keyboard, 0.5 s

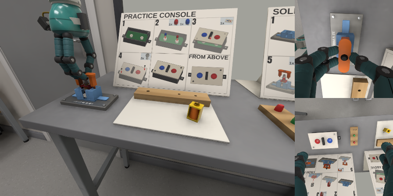R 370 -197 122, 0 100 0, -97 0 24, 126, tips 0 -75 146, 12 74 147, -12 74 147. L -178 86 312, 0 100 -4, 24 3 97, 16, tips 0 17 145, 12 -15 146, -12 -15 147. Base. Head 14 28. Camera 178, 0 47 88, 100 0 0

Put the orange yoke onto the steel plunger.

L> f7 z3 thumb 0 13 4 index 0 -11 3 middle 0 -11 4
